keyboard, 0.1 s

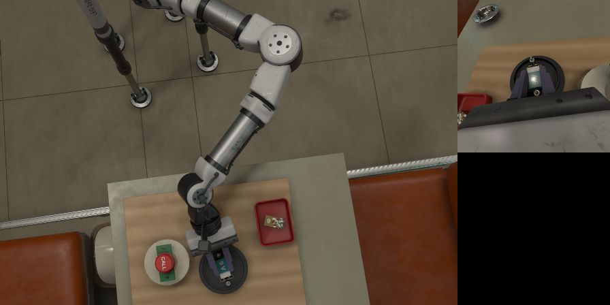R -17 1216 -63, 27 58 -77, -94 -1 -33, 25. Camera 2121, 0 98 18, 100 0 0

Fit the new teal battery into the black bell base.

> z13
